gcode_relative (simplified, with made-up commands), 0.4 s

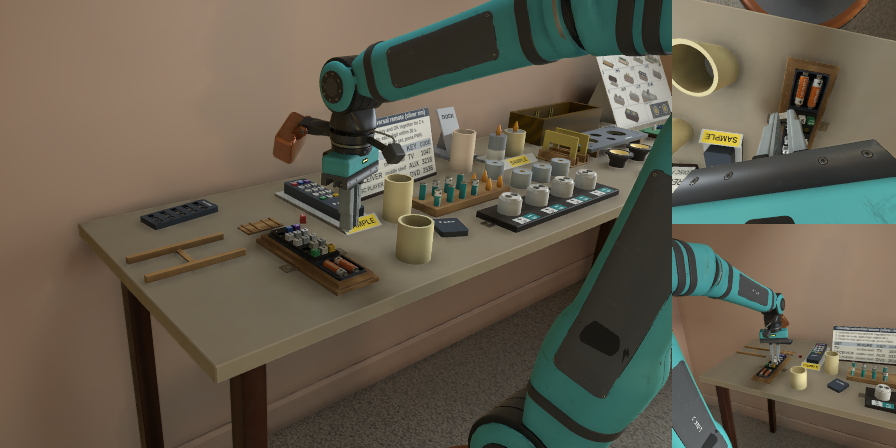R 419 143 84, 0 -1 -100, -66 75 0, 10. Camera -440 479 470, 86 -31 -39, -33 -94 3

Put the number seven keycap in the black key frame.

G91 G1 X10.3 Y23.1 Z0.1 A0.1 B0.5 C-39.2 S8.0
